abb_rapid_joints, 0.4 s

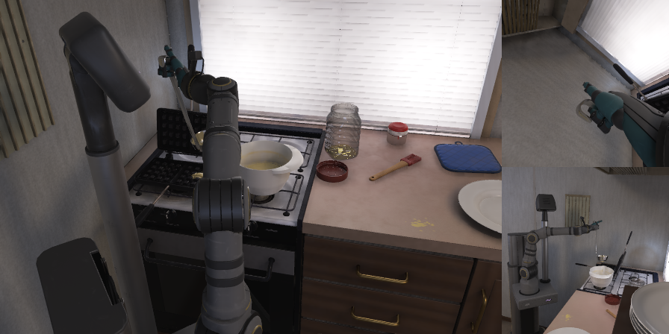R joints -33 2 28 84 87 47 14, 133 498 380, -82 56 12, 55 83 -11, 0, tips 54 81 67, 19 39 47, 4 39 46. Torso joints 425. Camera -168 -510 730, 42 74 -52, 86 -50 -3
MoveAbsJ [-33.4,1.5,28.5,83.6,87.1,47.2,14.4], vmax, fine, tool0;
g_MoveTo 0.0;
Set_thumb [53.5,81.0,66.6];
Set_index [19.4,38.7,47.4];
Set_middle [4.2,38.6,45.7];
Set_torso [424.6];

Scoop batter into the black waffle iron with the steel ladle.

MoveAbsJ [-38.7,-1.4,33.8,91.2,90.2,42.4,-5.3], vmax, fine, tool0;
Set_thumb [54.5,80.5,66.5];
Set_index [19.9,40.9,46.4];
Set_middle [4.2,41.9,43.9];
